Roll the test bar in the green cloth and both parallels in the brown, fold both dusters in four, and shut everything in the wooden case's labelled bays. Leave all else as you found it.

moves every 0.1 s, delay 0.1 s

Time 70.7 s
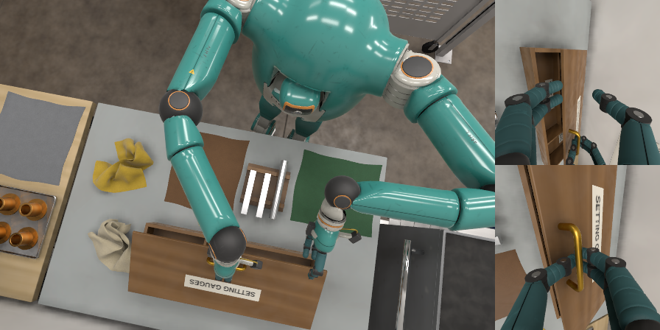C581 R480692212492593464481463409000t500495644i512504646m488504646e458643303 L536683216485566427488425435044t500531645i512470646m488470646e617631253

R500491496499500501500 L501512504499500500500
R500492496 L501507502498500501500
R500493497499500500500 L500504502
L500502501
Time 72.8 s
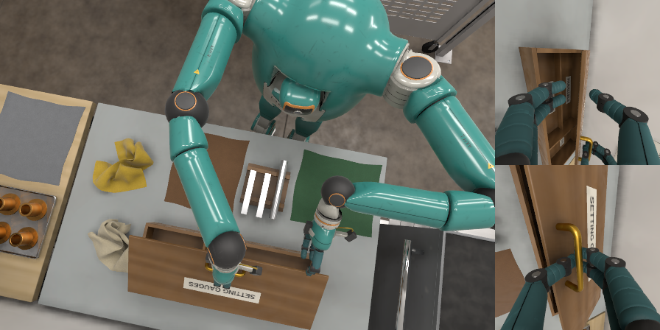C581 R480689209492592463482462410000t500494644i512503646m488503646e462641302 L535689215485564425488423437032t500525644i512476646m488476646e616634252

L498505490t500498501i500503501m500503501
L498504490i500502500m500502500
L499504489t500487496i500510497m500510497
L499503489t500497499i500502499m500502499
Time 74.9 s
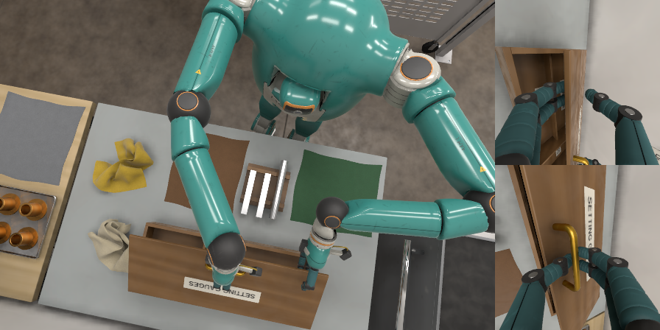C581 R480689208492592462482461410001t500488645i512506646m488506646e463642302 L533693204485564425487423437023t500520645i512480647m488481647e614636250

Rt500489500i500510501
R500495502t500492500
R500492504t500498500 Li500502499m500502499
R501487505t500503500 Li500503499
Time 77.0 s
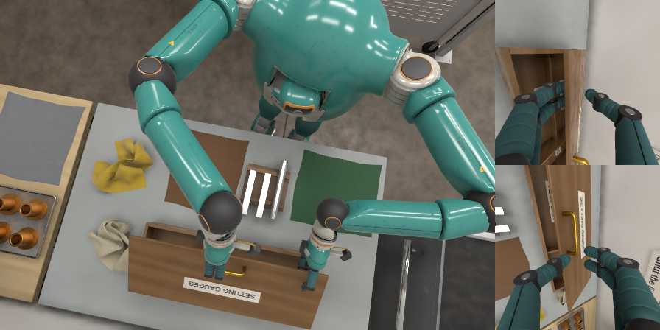C581 R478667220490587453483452414020t500481645i512518647m488517646e446628313 L533692204485564425487424437022t500520645i512481646m488482646e614636250

R489488510493500501500 L499489491504499499500m500502499
R488489509492500501500 L498486488505500499500
R487490509492500502500 L497484485506500499500i500503499
R485490509492500502500 L497482482507500498500
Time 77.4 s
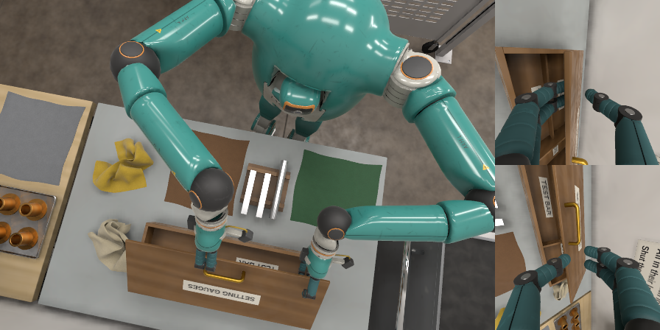C581 R473661225489582443484442420020t500481645i512518647m488518646e438626320 L533688200486569429487428432022t500520645i512481647m488481646e613634251

R484491509491500502500 L496482480508500498500m500502500
R482492508491500501500 L496484480507500499500
R481492508491500501500e482499520 L496485479506500499500
R480492509492500502500e482498522 L496486478505500499500
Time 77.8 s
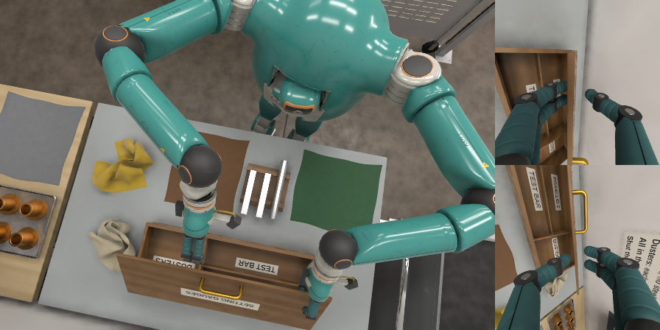C581 R466657229487573433486432428020t500481645i512518647m488518646e430626328 L531681193488577437485436424022t500520645i512481646m488481646e610631250

R479493509492500502500 L496487477505500499500e484496498
R478493508491500502500 L495489477505500499500i500502500m500501500
R477492508491500502500 L495489476505500499500
R474497508491500502500 L496494478
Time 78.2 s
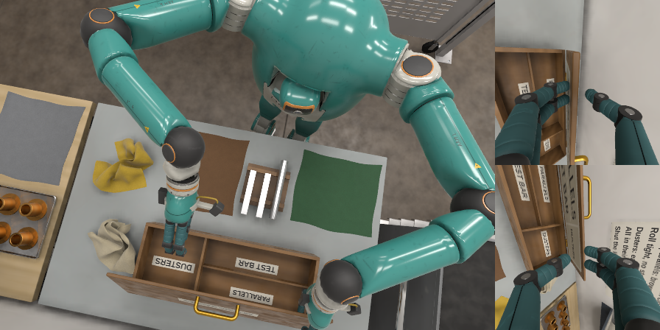C581 R457653232485563424488422438020t500481645i512518647m488518646e422626338 L529676184489582444484443419022t500520645i512481647m488481646e603630249

R474496508491500501500 L497495479499500500500i500501499
R473497508491500501500 L497496479
R473497507491500502500 L496496480498500500500
R474498506492500502500 L496497482498500500500
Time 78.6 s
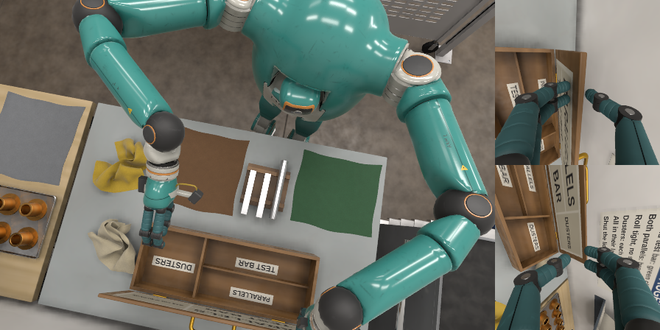C581 R447651235484554417489416447020t500481645i512518647m488518646e416629348 L528674176489583446484445418022t500520645i512482646m488481646e595631248

R478499505494500501500 L497499485m500499500
R483500504496500501500 L498500489i500500501
R489500502497500501500 L499500493499500500500
R495500501 L499500496
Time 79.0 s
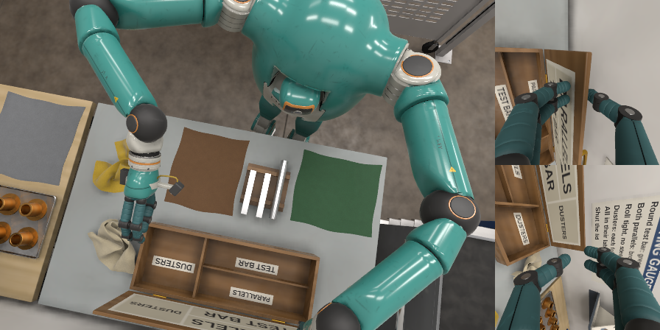C581 R436650238482544412492410457020t500481645i512518647m488518646e412633356 L526673168489583445484444419022t500520645i512482646m488481647e590633248

R498499500499500500500 Li500499500
R500500500
hold
hold
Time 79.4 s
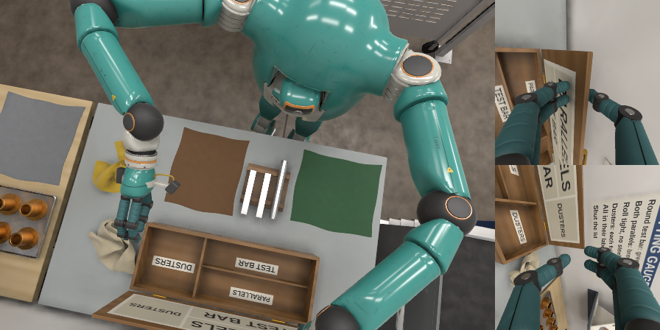C581 R434650238482542411492409459020t500481645i512518647m488518646e411633357 L526673167489582444484443419023t500520645i512481647m488481647e589633248

hold
L500499499
L500499497
L499500496499499500500
L499500495
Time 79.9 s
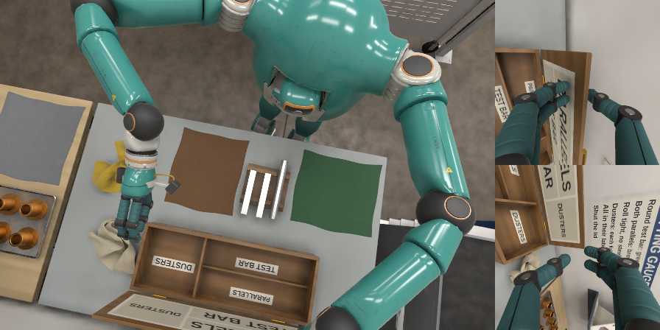C581 R434650238482542411492409459020t500481645i512518647m488518646e411633357 L526672166489582444484443419023t500520645i512480647m488480647e588633248

L499500494
L499500494
L499501495
L499501495
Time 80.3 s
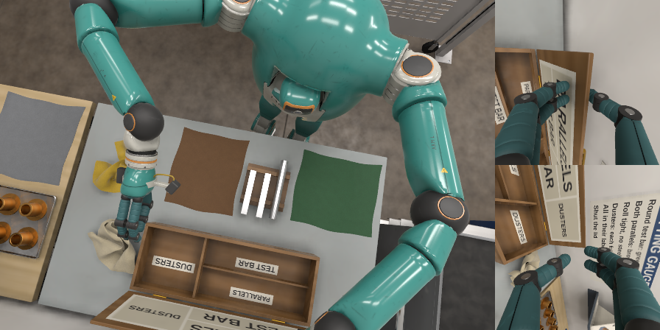C581 R434650238482542411492409459020t500481645i512518647m488518646e411633357 L526673164489582444484443420023t500520645i512480647m488480647e586634248

L499500495
L499500495499501500500
L499500495
L499501495
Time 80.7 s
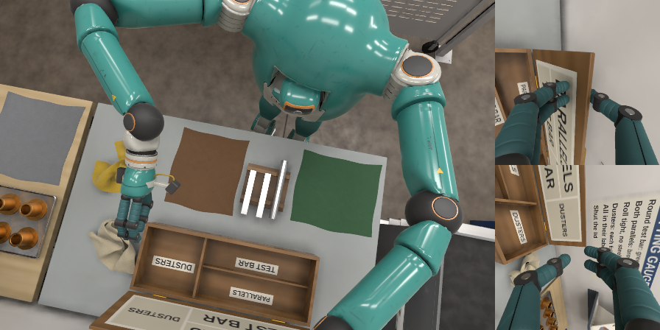C581 R434650238482542411492409459020t500481645i512518647m488518646e411633357 L525673162489581443484442420023t500520645i512480647m488480647e584634248

L499501495
L498501495
L499501494499500501500
L499501494
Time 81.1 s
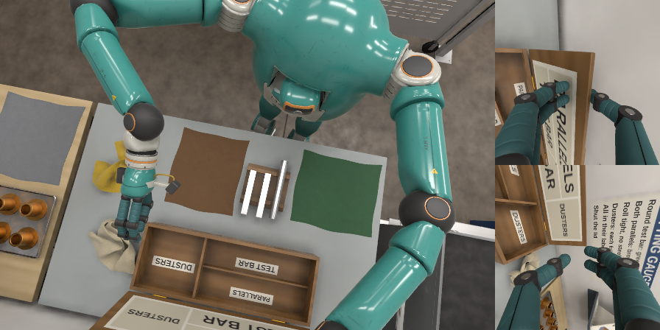C581 R434650238482542411492409459020t500481645i512518647m488518646e411633357 L525673160489581443484442420023t500520645i512480647m488480647e581635248

L499501495499499500500
L499501495498499500500i500501500
L499501495498500500500t500499500
L499501495498500500500m500501500
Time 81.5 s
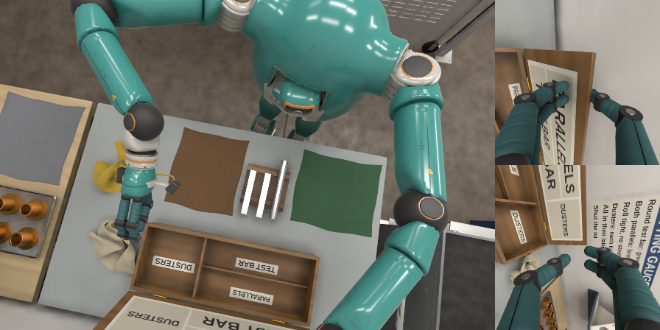C581 R434650238482542411492409459020t500481645i512518647m488518646e411633357 L524674157489580441485440421025t500522646i512480647m488480647e579636248

L499502495498500501500
L499502495497500501500t500497499i500502499
L500500500500500500500t500496499m500502500
L500501501500500500500t500495499i500503499
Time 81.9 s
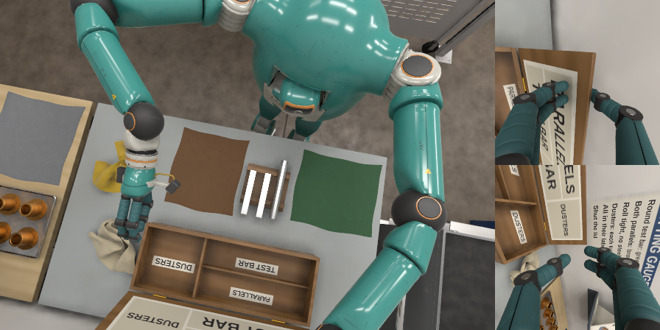C581 R434650239482542411492409459020t500481645i512518647m488518646e411633357 L524674156488579439485438423027t500523646i512479647m488479647e578637248

L500501500499500500500i500503500m500503500
hold
Lt500494498
Lt500493498m500503499
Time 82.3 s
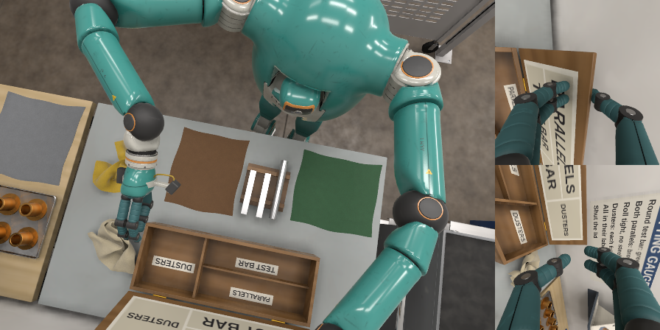C581 R434650238482542411492409459020t500481645i512518647m488518646e411633357 L524674156488579440485438423027t500524647i512480647m488480647e579637248

Lm500502499
L500501500499501500500t500498498i500496500m500497499
Lt500499497i500495499m500496499
Li500494500m500495500
Lt500499498
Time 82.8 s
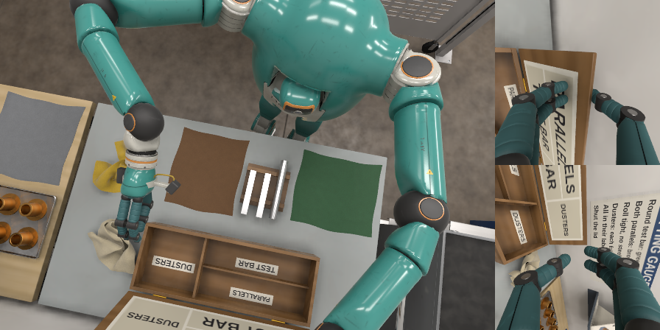C581 R434650238482542411492409459020t500481645i512518647m488518646e411633357 L524674156488579439485438423030t500524645i512477646m488477646e579637248

L499500499t500500499i500498500
L499500498499500500500t500501500
L499501497498500500500t500501501
L499501496i500501500
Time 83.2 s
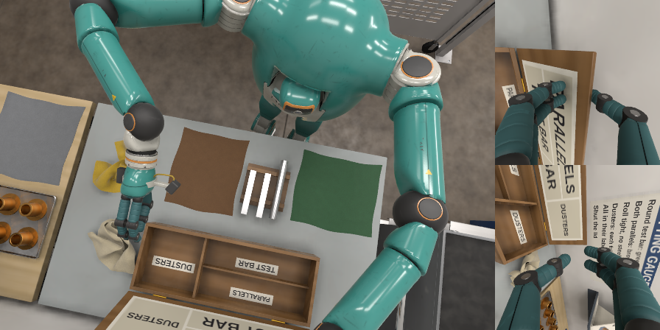C581 R434650238482542411492409459020t500481645i512518647m488518646e411633357 L524674156488578439485438423032t500524644i512474646m488475646e579637248

L500500500500500500500t500502501i500501500m500501500
L500501501500500500500t500498500i500503500m500504500
Lt500496499i500504499m500505499
hold
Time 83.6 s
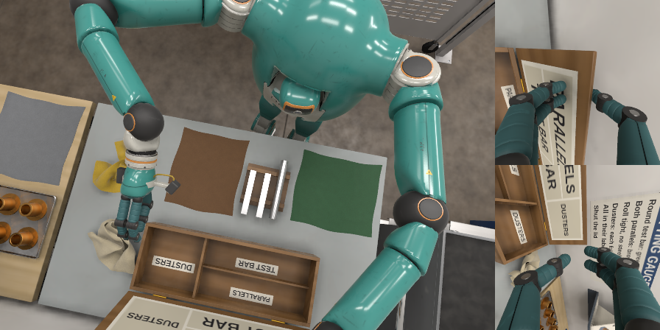C581 R434650238482542411492409459020t500481645i512518647m488518646e411633357 L523674155488578438485437424032t500525645i512475646m488476646e579637248

Lm500504499
L500500499t500496499i500503499m500504499
Li500504499m500505499
L500500499499500500500t500498500i500502500m500503500
Lt500504500i500496500m500497500
Lt500509501i500492501m500492500
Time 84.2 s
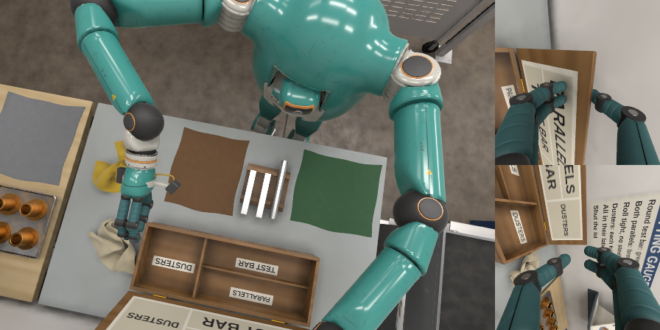C581 R434650238482542411492409459020t500481645i512518647m488518646e411633357 L523674155488578438484437424030t500523644i512477646m488476646e579637248

Lt500510501i500491501m500491500
R500500500
hold
hold
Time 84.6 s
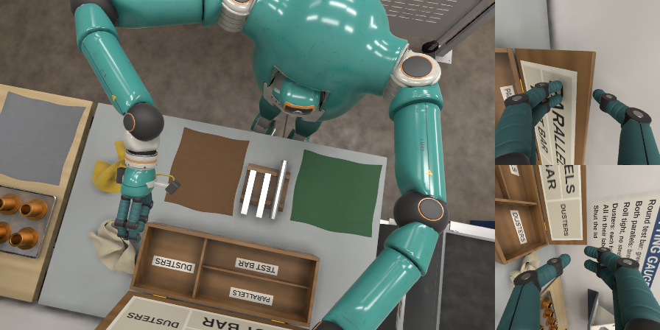C581 R434650238482542411492409459020t500481645i512518647m488518646e411633357 L523674155488577438484436424047t500533646i512469647m488468646e579637248

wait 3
L500499500
L500498500
L500495499
L500492498
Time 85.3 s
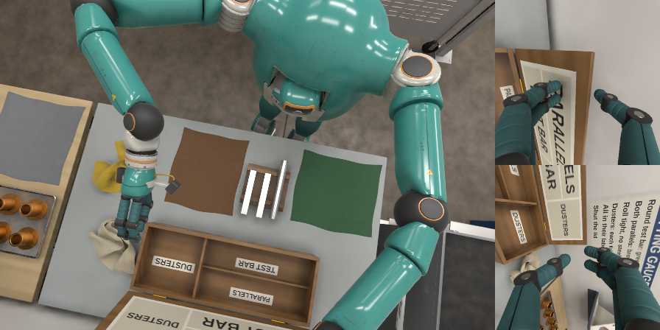C581 R434650238482542411492409459020t500481645i512518647m488518646e411633357 L524674155488577438484436424050t500534646i512468647m488467646e579637248

L500487497
L499484498
L499481499
L500477499
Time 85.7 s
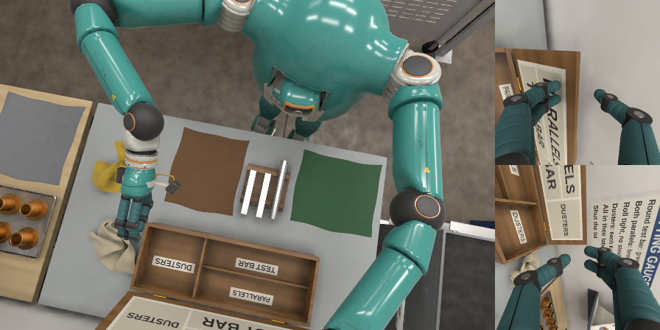C581 R434650238482542411492409459020t500481645i512518647m488518646e411633357 L523668154488577438484437424050t500534646i512468647m488467646e576636248

L500482500
hold
hold
hold
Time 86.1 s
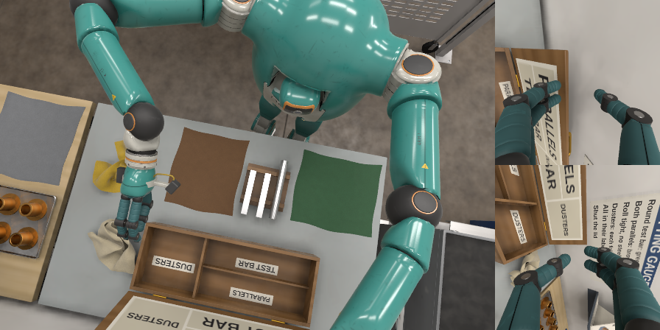C581 R434650238482542411492409459020t500481645i512518647m488518646e411633357 L523662154487577438484436424050t500534646i512468647m488467646e573633250

hold
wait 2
L500500499
hold
L500500499
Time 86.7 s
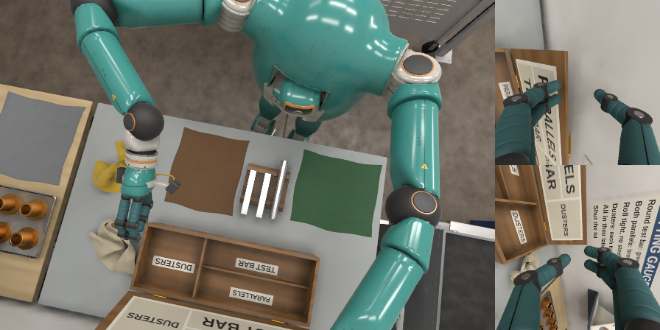C581 R434650238482542411492409459020t500481645i512518647m488518646e411633357 L523662154488577438484436424050t500534646i512468647m488467646e573633250

hold
hold
R501502502503499501500t500494500i500506500m500507500 L501498505t500495500i500505500m500505500
R502505505506497503500t500493500i500507500 L502495510501500499500m500510500
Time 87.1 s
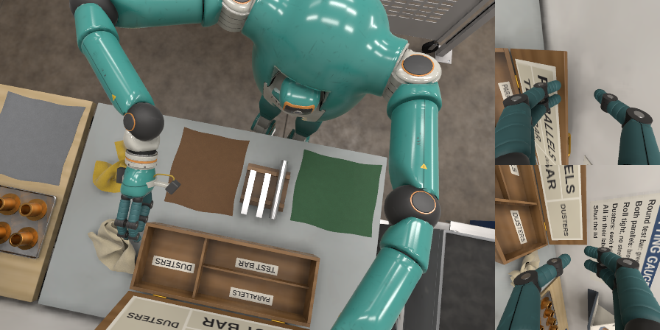C581 R434650238482543411492410458020t500481645i512518647m488518646e411633357 L523662154487577438484436424049t500534646i512468647m488467646e573633250

R502507509509495505500m500506500 L504492516503501499500t500495500i500505500m500505500
R503510511511493506500 L504492522504502499500t500494500i500505500m500505500
R503512512513493506500 L506493525504502498500t500497500i500502500m500499500
R503512512513493506500 L506495525504502498500t500493498i500505499m500506499
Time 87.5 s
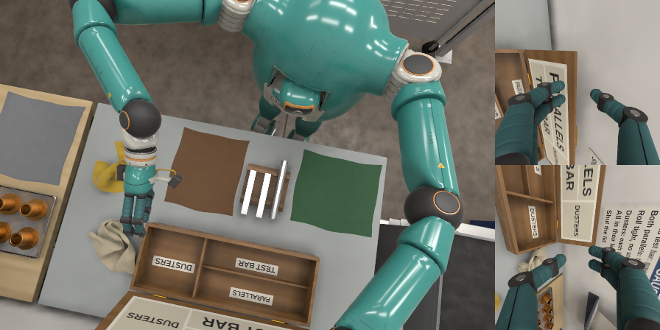C581 R436654242486554417503416446033t500474645i512525647m488524646e411631358 L525659162488580441482440422036t500527646i512474647m488475646e581630249

R503512512513493506500 L506497524504501498500t500498500i500503500m500502500
R503512512513494506500 L506497524504501498500t500494498i500505499m500504499
R504512511513494506500 L506498526505502498500t500501500i500499500m500499500
R504512511513493506500 L506499526505502498500t500501501i500500501m500500501
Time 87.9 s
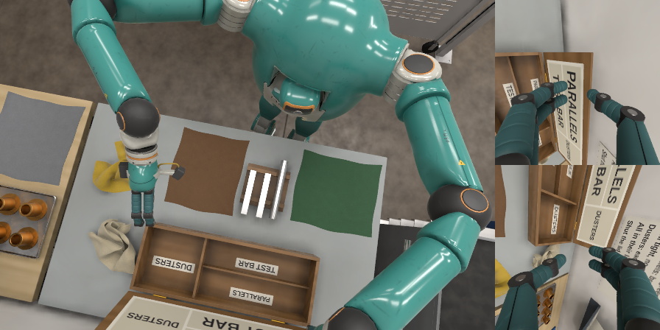C581 R437660248488568427516429431034t500474645i512525647m488525646e412629358 L528658173489583445478444420027t500522644i512478646m488478646e590626250

R504513512513493506500 L506500526505502498500i500499501
R503513512513492505500 L506500527505502498500
R503513512512491504500 L507501528506502498500
R503513512510489503500 L507502528507502498500
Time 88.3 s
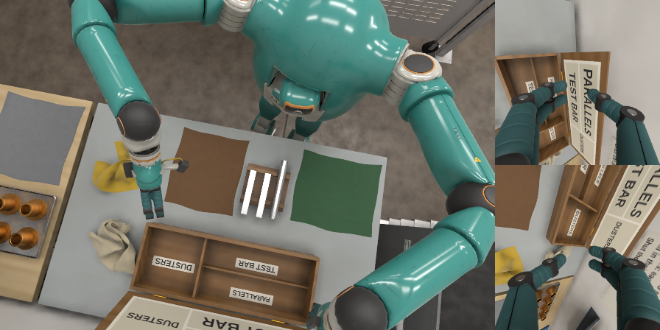C581 R439666253490579440529445422034t500474645i512525647m488525646e413628356 L531658185490587451474451417030t500524646i512477647m488477647e597624251

R503513512510488503500 L507504528508502498500
R502513512510488503500 L507506529508502498500
R503514512510488502500e500500500 L507509529508502498500
R503514512510488502500e501499498 L508511529508503498500
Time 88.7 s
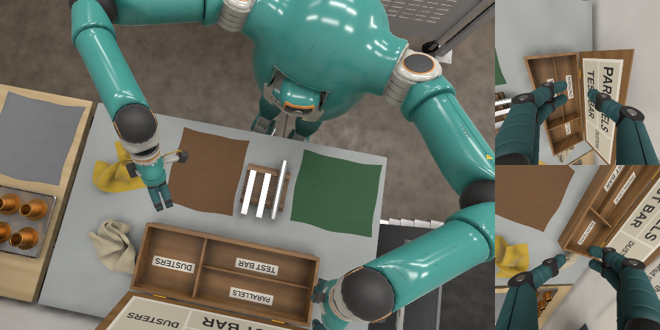C581 R440672259496587451545458421034t500474645i512525647m488525646e413629356 L534660197492592461470460413030t500524646i512477647m488477647e603623252

R503513512509488502500 L507513530508503498500
R504515512510487502500 L508515531508502498500
R503515513510487502500 L508517531508502498500e513500503
R503515512510488503500 L508518532508503498500
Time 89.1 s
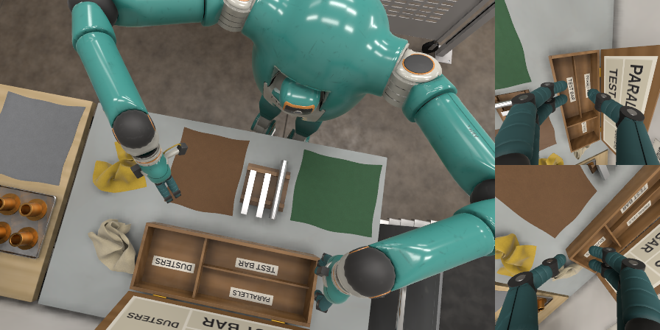C581 R442678264501593464561471426034t500474645i512525647m488525646e413629355 L537666211493596472466471411030t500524646i512477647m488477647e609624253

R503515512510489503500 L508519532508503498500
R504514512510488502500 L509522533508502498500
R504515513510488502500 L509524533508502498500
R504516513510487503500 L509525534508503498500
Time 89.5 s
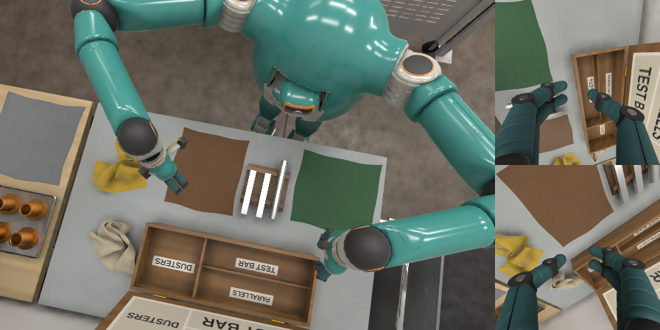C581 R443684269502597476572482433034t500474645i512525647m488525646e413631353 L541673223495598481462480410030t500524646i512477647m488477647e615625254

R504516513510488503500 L509526534508503498500
R503515512509488502500 L509526534508502498500
R503514511508489502500 L508524530507502498500
R503512509507491502500 L507521526506502498500
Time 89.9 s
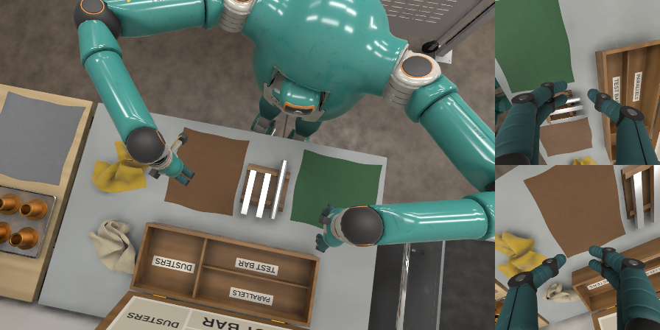C581 R445691276502600492585495448034t500474645i512525647m488525646e414633350 L545686240498600493458493410030t500524646i512477647m488477647e620628254

R502509506506494501500e503499495 L506516519505501499500
R501506504504496501500 L504511513504501499500
R501502502 L501506507
hold
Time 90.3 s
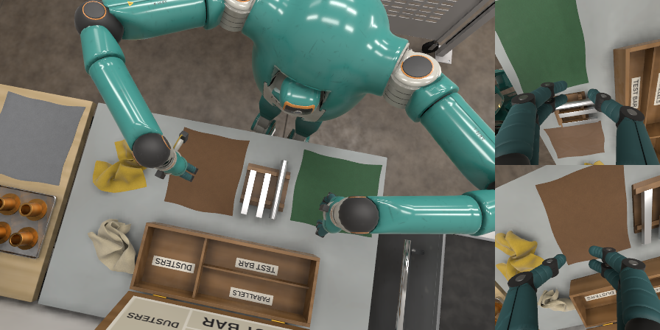C581 R446695278500600500590500456034t500474645i512525647m488525646e415633347 L548692247500600499456499410030t500524646i512477647m488477647e622630255

hold
L500499499
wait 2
B499501501
B496505505
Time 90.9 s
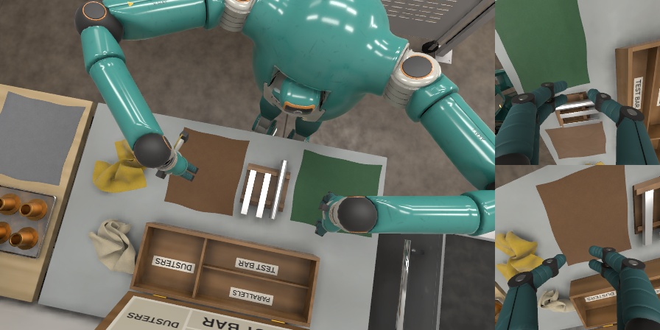C581 R446695279500600500590500455034t500474645i512525647m488525646e415633347 L547692247500600500456500410030t500524646i512477647m488477647e621631254

B492512510
B488518515
B484523520
B481527524
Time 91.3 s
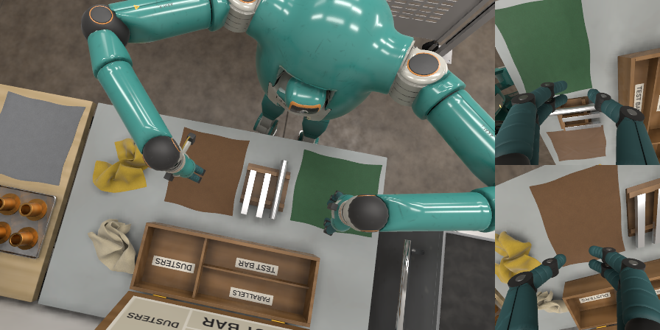C581 R453695277500600500591500458034t500474645i512525647m488525646e420634345 L555692248500600500458500409030t500524646i512477647m488477647e629631257

B478530527
B476533529
B475535531
B475535531
